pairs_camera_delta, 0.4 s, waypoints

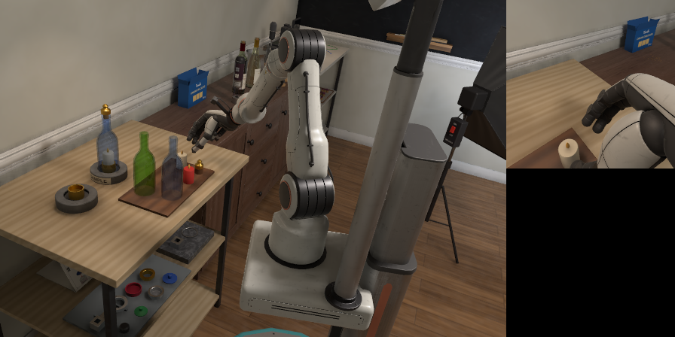R -217 -95 1644, -64 72 26, -23 -51 83, 56, tips 21 28 176, 33 105 178, 9 105 178, -14 57 93, -30 55 84. Base. Camera 864, 11 -86 -49

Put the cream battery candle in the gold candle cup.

position x=-48 y=+48 z=+23 rotation rx=+0.2 ry=+0.0 rz=+0.1 grip=-1 thumb thumb_x=+0 thumb_y=+0 thumb_z=+0 ring ring_x=+0 ring_y=+0 ring_z=+0 little little_x=+0 little_y=+0 little_z=+0
